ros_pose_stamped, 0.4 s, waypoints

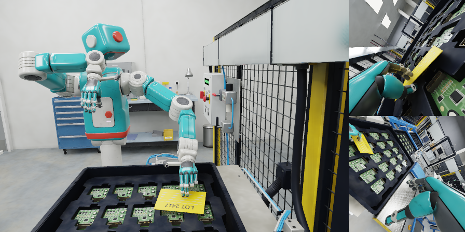R 297 48 269, 0 0 -100, 100 0 0, 63, tips 10 -8 81, 14 69 82, 3 70 83, -8 70 80, -19 69 68. L 452 314 48, 51 -1 -86, -86 9 -50, 12, tips 10 -20 82, 15 -42 83, 4 -42 82, -7 -27 43, -14 -26 39. Camera 1040 283 389, -98 1 -21, 2 100 -3
right_pose: {position: {x: 0.2967, y: 0.0477, z: 0.2691}, orientation: {x: -0.707, y: -0.707, z: 0.002, w: 0.000}}
right_gripper: {position: 0.0634}
right_thumb: {thumb_x: 0.0098, thumb_y: -0.0076, thumb_z: 0.0813}
right_index: {index_x: 0.0139, index_y: 0.0694, index_z: 0.0821}
right_middle: {middle_x: 0.0026, middle_y: 0.0698, middle_z: 0.0827}
right_ring: {ring_x: -0.0083, ring_y: 0.0701, ring_z: 0.0803}
right_little: {little_x: -0.0186, little_y: 0.0686, little_z: 0.0676}
left_pose: {position: {x: 0.4520, y: 0.3136, z: 0.0483}, orientation: {x: -0.650, y: 0.713, z: -0.179, w: 0.191}}
left_gripper: {position: 0.0122}
left_thumb: {thumb_x: 0.0096, thumb_y: -0.0200, thumb_z: 0.0822}
left_index: {index_x: 0.0153, index_y: -0.0419, index_z: 0.0826}
left_middle: {middle_x: 0.0042, middle_y: -0.0423, middle_z: 0.0822}
left_ring: {ring_x: -0.0069, ring_y: -0.0267, ring_z: 0.0432}
left_little: {little_x: -0.0144, little_y: -0.0259, little_z: 0.0387}

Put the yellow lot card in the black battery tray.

right_pose: {position: {x: 0.2967, y: 0.0469, z: 0.2692}, orientation: {x: -0.707, y: -0.707, z: 0.002, w: 0.001}}
left_pose: {position: {x: 0.4441, y: 0.3131, z: 0.0506}, orientation: {x: -0.652, y: 0.718, z: -0.165, w: 0.179}}
left_gripper: {position: 0.0634}
left_thumb: {thumb_x: 0.0105, thumb_y: 0.0102, thumb_z: 0.0803}
left_index: {index_x: 0.0153, index_y: -0.0659, index_z: 0.0826}
left_middle: {middle_x: 0.0042, middle_y: -0.0660, middle_z: 0.0824}
left_ring: {ring_x: -0.0069, ring_y: -0.0268, ring_z: 0.0434}
left_little: {little_x: -0.0144, little_y: -0.0259, little_z: 0.0396}
